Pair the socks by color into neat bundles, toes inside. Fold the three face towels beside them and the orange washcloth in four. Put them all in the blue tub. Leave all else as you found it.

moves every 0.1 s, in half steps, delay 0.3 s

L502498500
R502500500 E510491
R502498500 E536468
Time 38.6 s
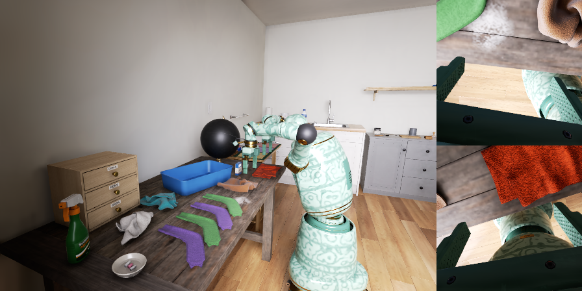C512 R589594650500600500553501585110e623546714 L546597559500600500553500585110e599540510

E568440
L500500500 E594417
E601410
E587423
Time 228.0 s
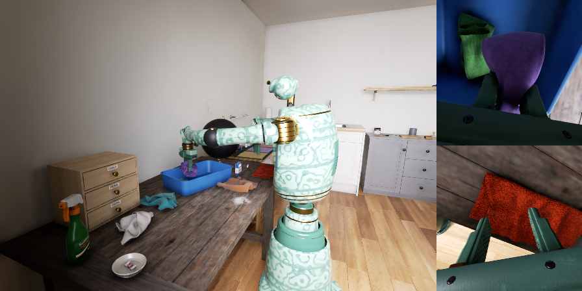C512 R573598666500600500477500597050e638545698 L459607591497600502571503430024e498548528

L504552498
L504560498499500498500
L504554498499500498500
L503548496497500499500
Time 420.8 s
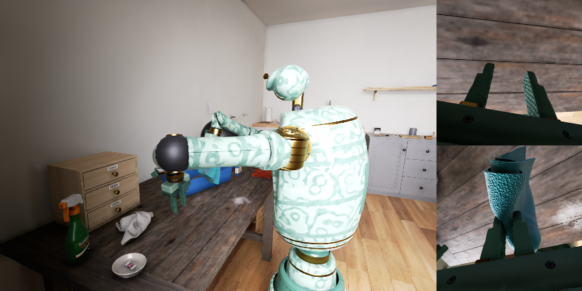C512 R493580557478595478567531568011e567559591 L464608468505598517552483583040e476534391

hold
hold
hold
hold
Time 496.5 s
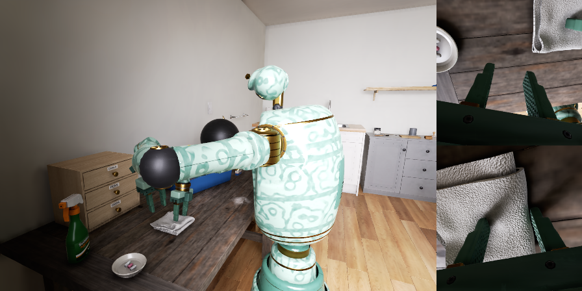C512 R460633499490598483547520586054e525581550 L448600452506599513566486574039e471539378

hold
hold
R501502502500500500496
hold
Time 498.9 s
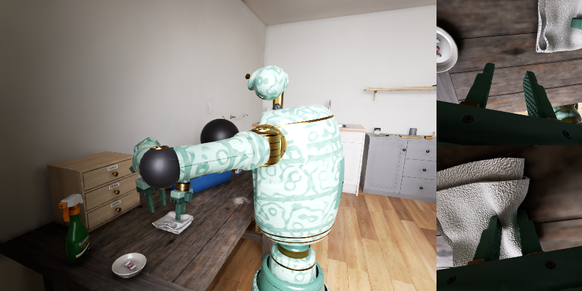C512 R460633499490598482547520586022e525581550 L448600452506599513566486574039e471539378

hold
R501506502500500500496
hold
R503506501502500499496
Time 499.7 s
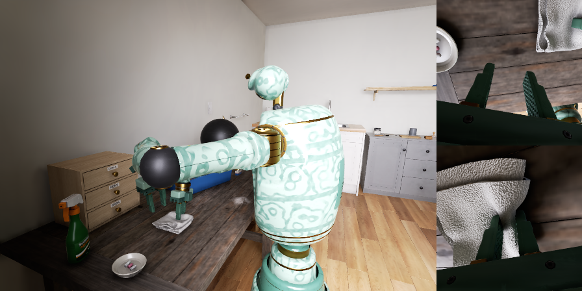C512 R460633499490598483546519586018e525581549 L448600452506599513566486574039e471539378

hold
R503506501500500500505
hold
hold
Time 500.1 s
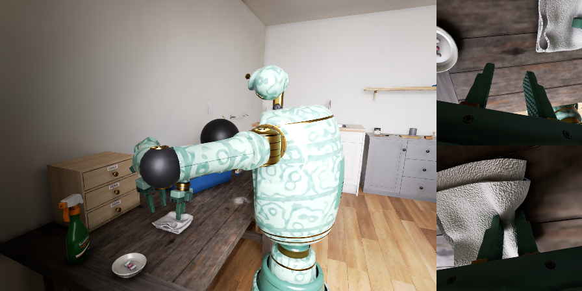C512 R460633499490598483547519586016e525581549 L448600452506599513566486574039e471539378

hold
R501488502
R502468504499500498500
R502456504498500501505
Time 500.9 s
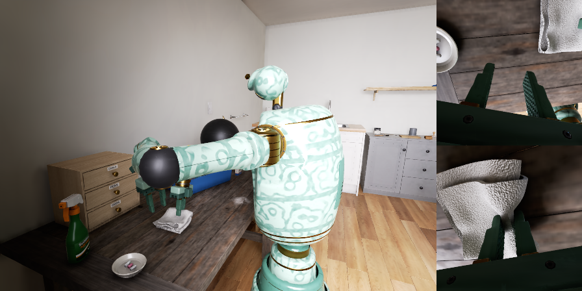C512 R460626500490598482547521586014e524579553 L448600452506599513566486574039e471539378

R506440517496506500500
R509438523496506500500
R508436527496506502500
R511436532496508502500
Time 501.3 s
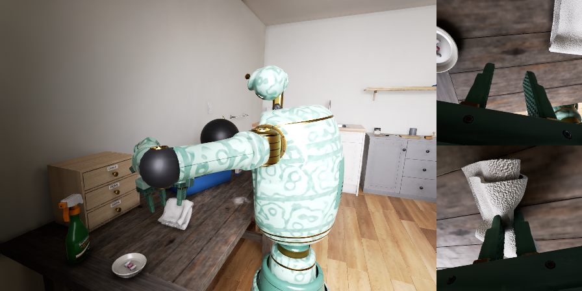C512 R461614502488597480547524585014e523574558 L448600452506599513566486574039e471539378

R512438539498508501500
R513442540497506499500e507474539
R514446542496506500500
R513454545496508502500
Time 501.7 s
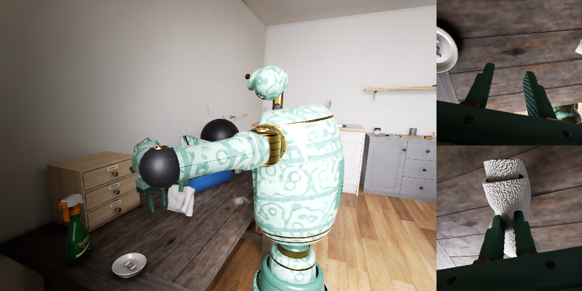C512 R463600508485597478551526582014e523567567 L448600452506599513566486574039e471539378

R512456548498510501500
R513460551498510501500
R513462556498510501505
R513464560498510501500
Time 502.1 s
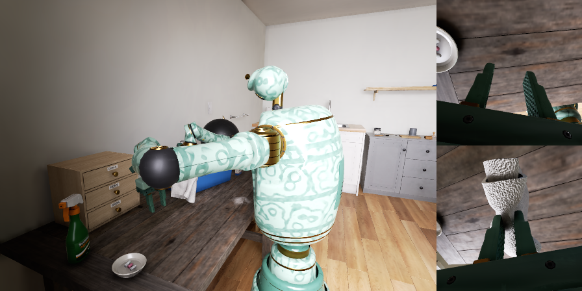C512 R466589518483596477555528579014e526561576 L448600452506599513566486574039e471539378

R513466565497510499500e527482538
R515468568497510499500e531486538
R514472571498510501500e536484538
R514474575500510500500e539484539
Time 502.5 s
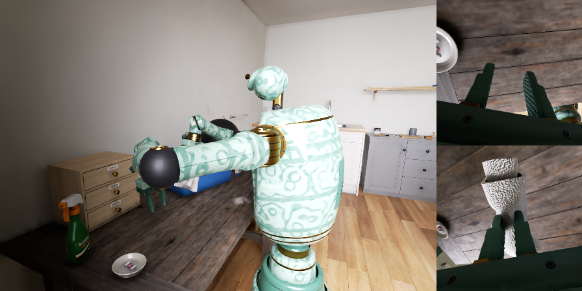C512 R469581530481595477560530574013e532556585 L448600452506599513566486574039e471539378

R515478573500510500500e537488536
R510488544500508500500
R502496514
hold
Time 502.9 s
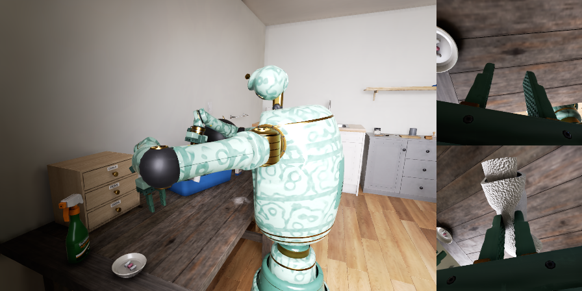C512 R472575546479595478565531569013e540553593 L448600452506599513566486574039e471539378

hold
hold
hold
R502498499
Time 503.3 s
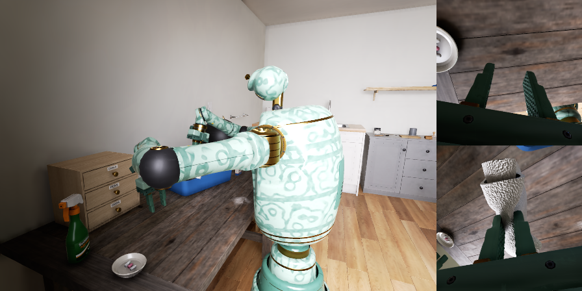C512 R473574550478595478566531568013e541553594 L448600452506599513566486574039e471539378

hold
hold
hold
hold
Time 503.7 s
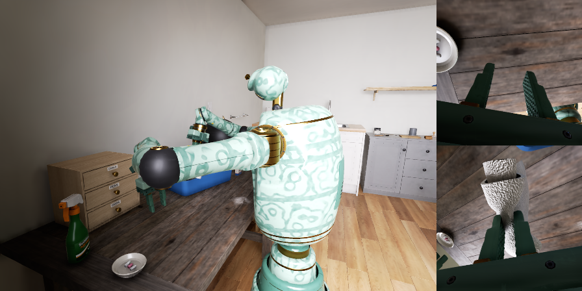C512 R473574550478595478566531568013e541553594 L448600452506599513566486574039e471539378

hold
hold
hold
hold
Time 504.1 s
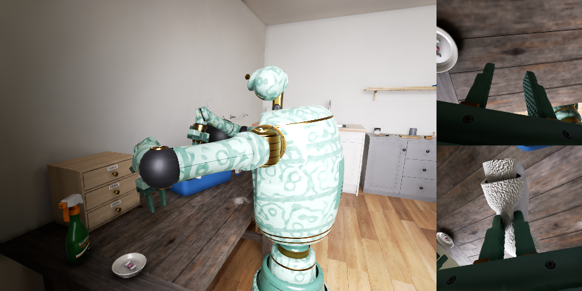C512 R473574550478595478566531568013e541553594 L448600452506599513566486574039e471539378

hold
hold
hold
hold
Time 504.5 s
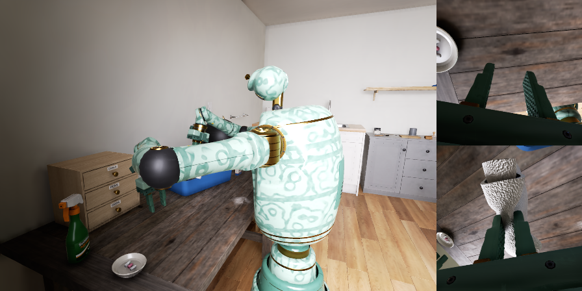C512 R473574550478595478566531568013e541553594 L448600452506599513566486574039e471539378

hold
hold
hold
hold
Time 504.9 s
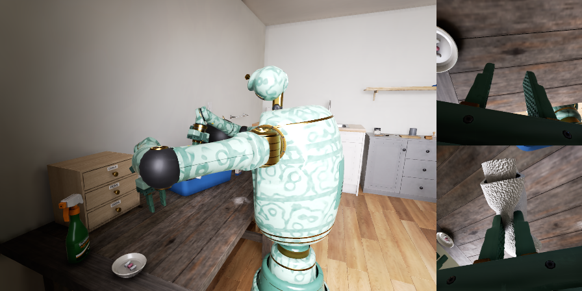C512 R473574550478595478566531568013e541553594 L448600452506599513566486574039e471539378

hold
hold
hold
hold
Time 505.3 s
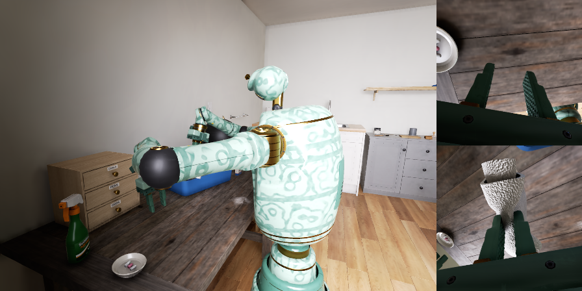C512 R473574550478595478566531568013e541553594 L448600452506599513566486574039e471539378

hold
hold
hold
R495496531
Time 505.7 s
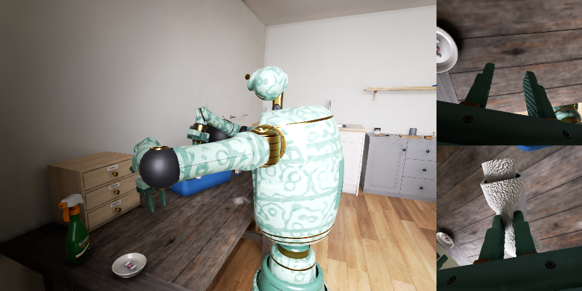C512 R473574550478595478566531568013e541553594 L448600452506599513566486574039e471539378

R488492563
R488490577
R491492575
R492492572
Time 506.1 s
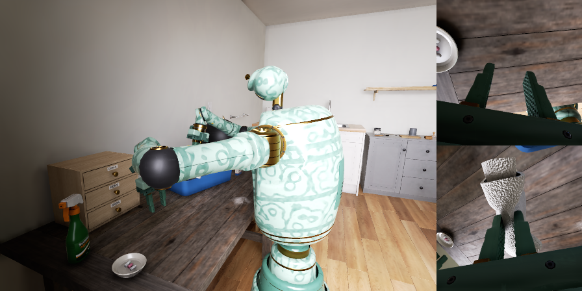C512 R472574554478595478566531568013e543552596 L448600452506599513566486574039e471539378

R494494571500502500500e509500505
R497496572
R499498572
R501498568
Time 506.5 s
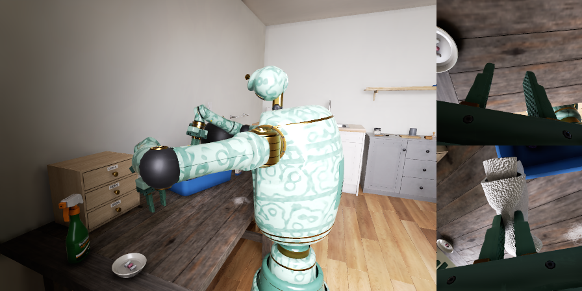C512 R470572571478595478566531568013e545551598 L448600452506599513566486574039e471539378

R505498566
R507498565
R509498566
R509502566
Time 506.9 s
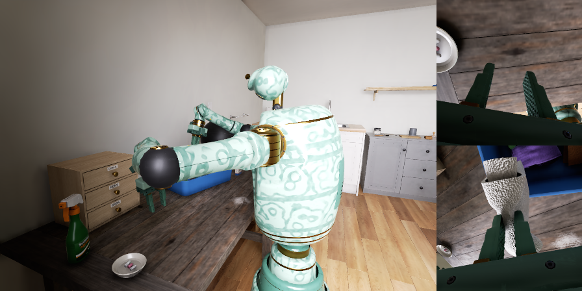C512 R470572586478595478567531568013e547550599 L448600452506599513566486574039e471539378

R512508567
R514514566e503506501
R518518565
R519524559
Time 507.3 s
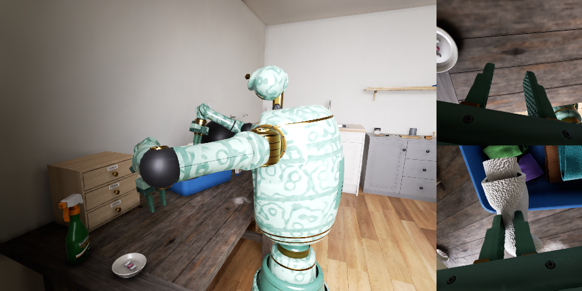C512 R472572601478595478567531568013e549549600 L448600452506599513566486574039e471539378

R521528554500500500500
R525540548
R528550540
R527558534500502500500
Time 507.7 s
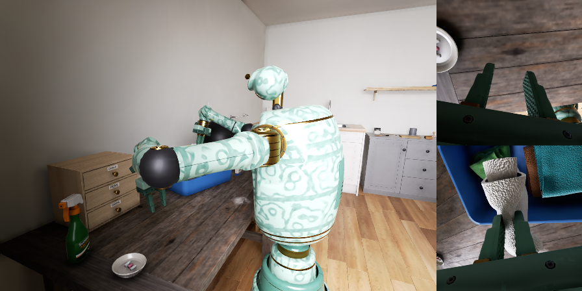C512 R476577615478595478566531568013e550550600 L448600452506599513566486574039e471539378

R524562531
R522562527
R522558523502502499500
R520556519
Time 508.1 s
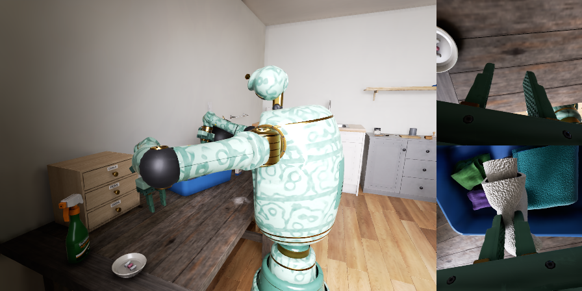C512 R481589624478595478566531568013e554556601 L448600452506599513566486574039e471539378

R519554517502500499500
R518552516503500496500
R519548517505502496500
R519544517505502496500
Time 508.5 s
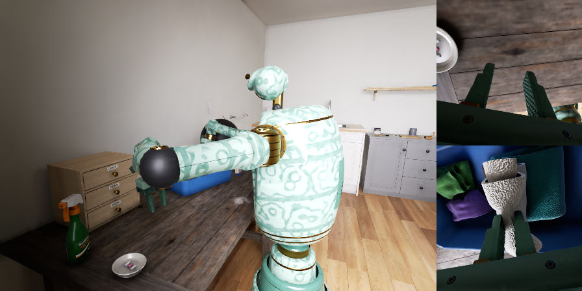C512 R486602629479595479567530568013e557561601 L448600452506599513566486574039e471539378

R518540516506500495500
R516532515506500495500
R515526513506500495500
R512522512505500496500
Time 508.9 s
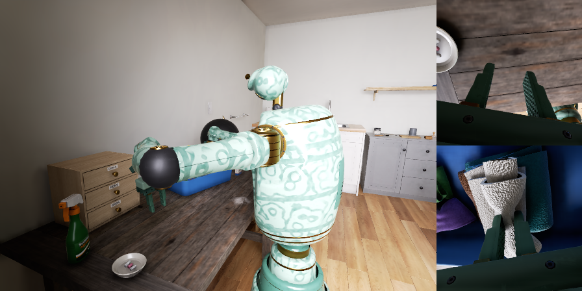C512 R490612633482597481568526569013e558564600 L448600452506599513566486574039e471539378

R512516512505500496500
R508508507
hold
R500500500502500499500
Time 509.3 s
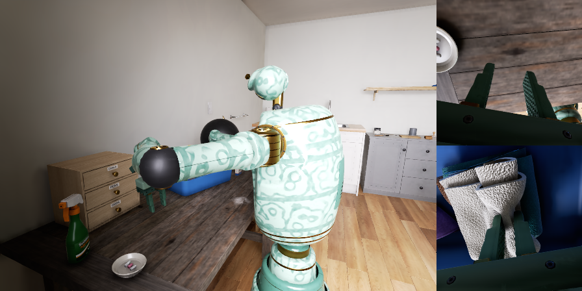C512 R493618636485598485568521570013e558565600 L448600452506599513566486574039e471539378

hold
hold
R503500501500500500510
R503498501500500500523
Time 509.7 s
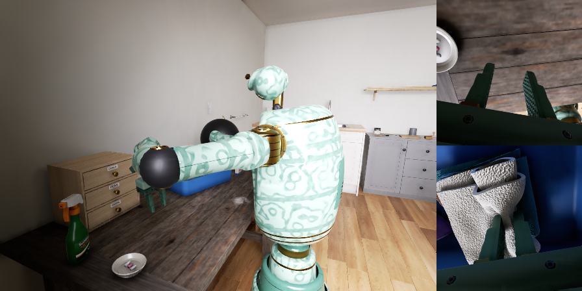C512 R493619636486598486568519570013e558565600 L448600452506599513566486574039e471539378

hold
R500496500500500500518
R500496500
R502492499
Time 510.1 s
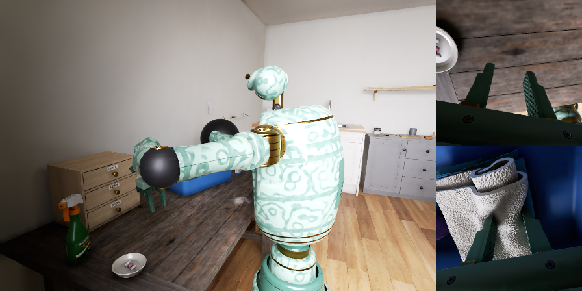C512 R493619636486598486568519570036e558565600 L448600452506599513566486574039e471539378

R502482499502500499500
R502472499503500496500
R502458499503500496500
R502446499503500496500
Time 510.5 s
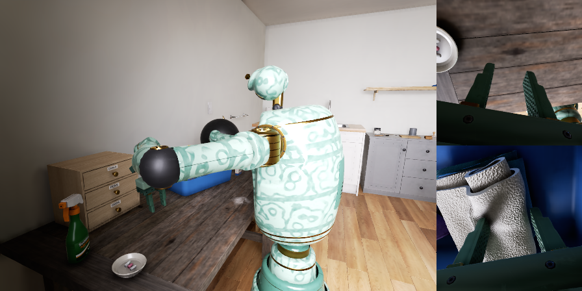C512 R493617636486598486568519570054e559565600 L448600452506599513566486574039e471539378

R501440497505500496500
R502440495505500497500 L502498499498502501503
R501444488507500501500 L504496500500510500500
R501450484511502504500 L510494502501518502500
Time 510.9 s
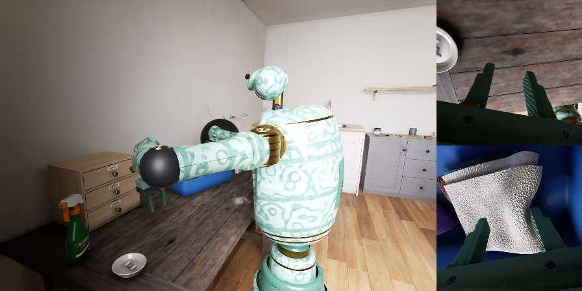C512 R494608636489599489569516571054e559561602 L448600452506599513566486574039e471539378

R501452471514502507500 L515492504502522504500
R505450460514500507500 L521488508502524504500
R508450452514500507500 L526484508502524504500
R507454450512500507500 L526484508502520504503
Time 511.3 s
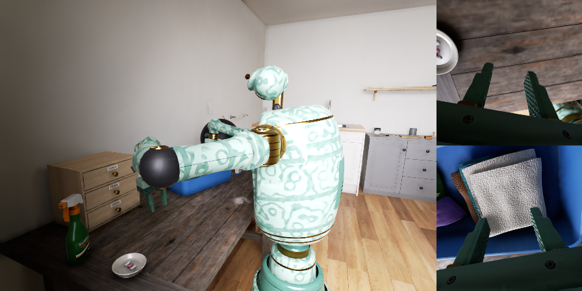C512 R494596633487599497570511571054e565558605 L449599452507599512573487567042e471539378

R504472467 L518490505501512502500
R501490488
R499500498500500500500
hold
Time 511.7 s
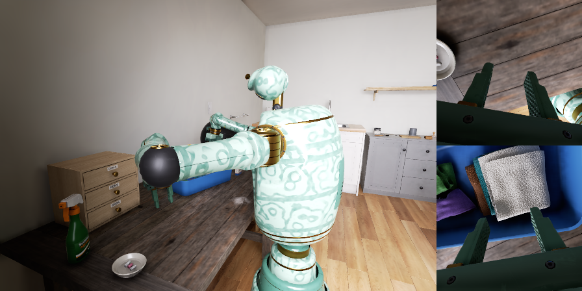C512 R495586623482598507569507572054e571556607 L454596454506599512583488554045e471538378

hold
hold
R500498500
hold
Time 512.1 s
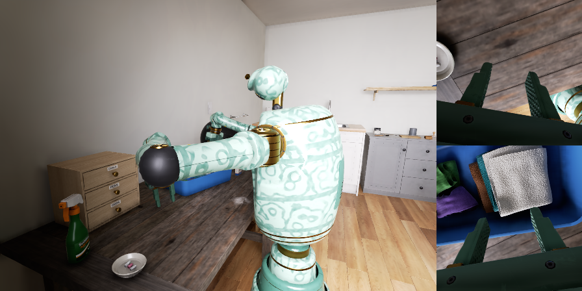C512 R495585623482598508569507572054e571556607 L455596454506599512583488554045e471538378

hold
R501500471502486499500 L507498514499508503500
R504502443504470498500e505512497 L512496530499516507500
R504504434504466498500 L515496535499518507500
R503504432504466498500 L515496535499516507500
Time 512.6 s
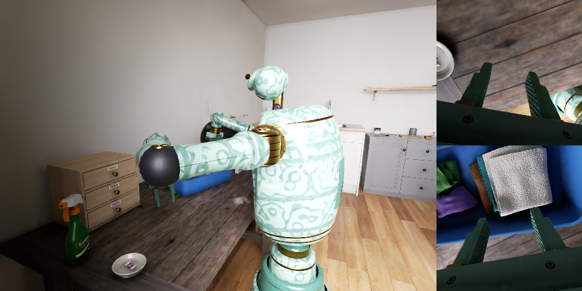C512 R495585620482598507566506575054e572556607 L455596456506599512585489552045e470538379

R505504431504466498500 L513498536500516509500
R505504431504466498497 L513498536500518509500
R503502432503466496497 L515496535501518506500
R503502432503466496500 L515496535501516506503
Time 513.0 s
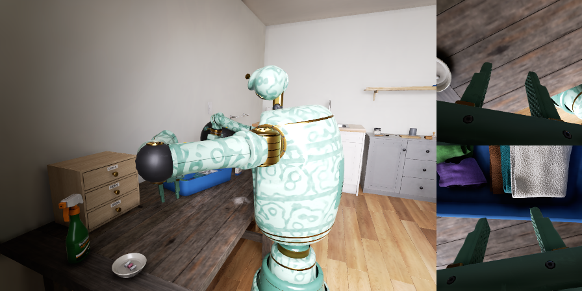C512 R495586605482598507545502589054e573558607 L458595464501599511591495540045e466538386

R503502432504466498500 L513496536500516509500
R503502432504466498500e483512493 L513496536500518509500
R505504431504466498500e478512491 L515496535499518507500
R505504431504468498500e476510491 L515496535499518507500
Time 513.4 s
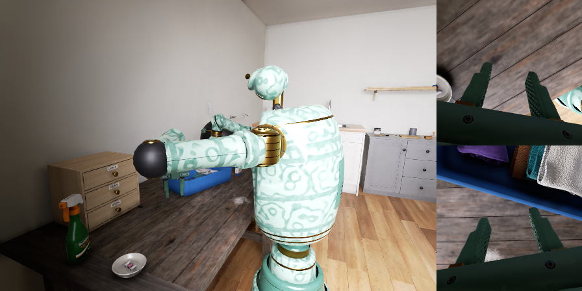C512 R496587591482598505521498598051e571559606 L460595471497599510596500528045e462538394

R503502432504468498500e473506491 L513496536499518507500
R504502434505466497500e471504490 L513496536502516508500
R503502432505466497500e467504487 L513496536502516508500
R503502432504466498500e466506485 L515498535499518507500
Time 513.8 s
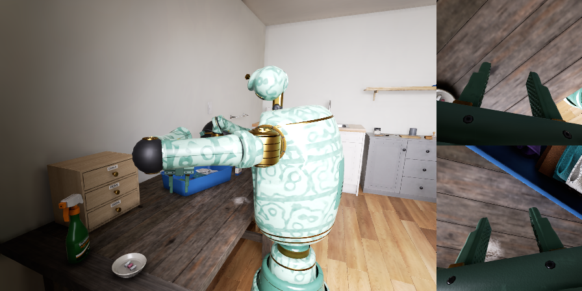C512 R496588576482598504496495600051e565562604 L463594479493599510599506514048e459537403

R504502434504466498500e465506483 L515496535499518507500
R504502438504470498500 L512496534501516506503
R503502461502482499500 L508496521
R502500486 L503498505501502502500
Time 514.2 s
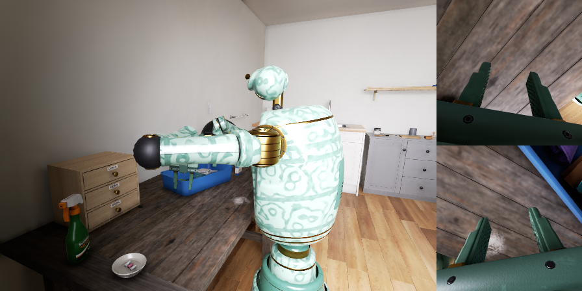C512 R497589561483598504470491595051e558563601 L466594487489599511599511501048e457537411

hold
L502500499
hold
hold
